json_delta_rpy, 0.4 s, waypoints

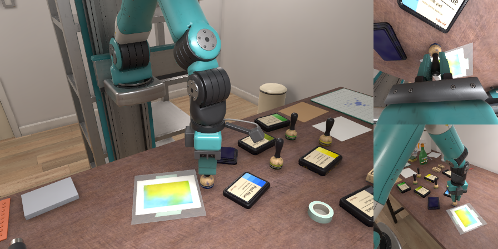R 666 -93 58, 0 0 -100, 82 -57 0, 18. Camera 1063 -362 425, -77 42 -48, 50 87 -3

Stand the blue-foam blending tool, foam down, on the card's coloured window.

{"arm": {"position": {"x": -4.8, "y": -18.6, "z": 35.5}, "rotation": {"roll": 0.0, "pitch": 0.0, "yaw": 5.1}, "grip": 0.15}}
